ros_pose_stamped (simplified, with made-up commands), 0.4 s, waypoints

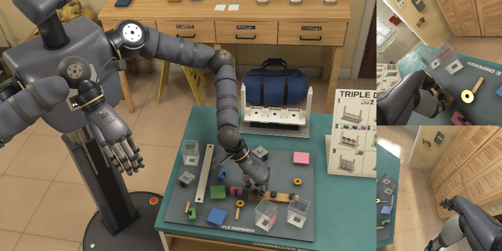R 484 -59 445, 0 0 -100, 100 0 0, 96, tips 15 -12 123, 21 106 124, 4 106 125, -13 107 122, -28 104 102. L 583 290 42, 0 0 -100, -97 -26 0, 8, tips 15 -30 124, 16 -62 125, 7 -44 71, -10 -40 64, -21 -39 57. Base. Camera 1115 -275 1123, -60 39 -70, 63 77 -12
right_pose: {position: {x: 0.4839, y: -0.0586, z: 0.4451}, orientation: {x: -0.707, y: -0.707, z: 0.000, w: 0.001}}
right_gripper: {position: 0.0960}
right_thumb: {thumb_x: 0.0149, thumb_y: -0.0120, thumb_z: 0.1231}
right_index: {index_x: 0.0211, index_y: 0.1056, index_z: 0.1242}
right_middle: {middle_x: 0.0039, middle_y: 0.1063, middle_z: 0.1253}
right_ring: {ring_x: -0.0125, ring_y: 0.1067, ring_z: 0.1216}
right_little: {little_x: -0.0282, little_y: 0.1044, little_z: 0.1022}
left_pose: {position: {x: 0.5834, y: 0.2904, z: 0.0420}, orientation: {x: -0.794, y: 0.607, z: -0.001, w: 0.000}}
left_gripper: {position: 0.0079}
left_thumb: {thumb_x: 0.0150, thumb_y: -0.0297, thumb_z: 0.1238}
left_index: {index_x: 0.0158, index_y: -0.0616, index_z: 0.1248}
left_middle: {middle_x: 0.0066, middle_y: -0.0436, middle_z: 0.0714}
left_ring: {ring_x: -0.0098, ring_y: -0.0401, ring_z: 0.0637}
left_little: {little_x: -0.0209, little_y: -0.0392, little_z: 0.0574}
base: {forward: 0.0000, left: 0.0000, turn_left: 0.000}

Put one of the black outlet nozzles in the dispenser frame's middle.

right_pose: {position: {x: 0.4834, y: -0.0579, z: 0.4454}, orientation: {x: -0.707, y: -0.707, z: 0.000, w: 0.000}}
left_pose: {position: {x: 0.5834, y: 0.2904, z: 0.0620}, orientation: {x: -0.794, y: 0.608, z: -0.001, w: 0.000}}
left_gripper: {position: 0.0000}
left_thumb: {thumb_x: 0.0168, thumb_y: -0.0425, thumb_z: 0.1203}
left_index: {index_x: 0.0174, index_y: -0.0499, index_z: 0.1214}
left_middle: {middle_x: 0.0067, middle_y: -0.0437, middle_z: 0.0667}
left_ring: {ring_x: -0.0097, ring_y: -0.0400, ring_z: 0.0591}
left_little: {little_x: -0.0200, little_y: -0.0392, little_z: 0.0547}
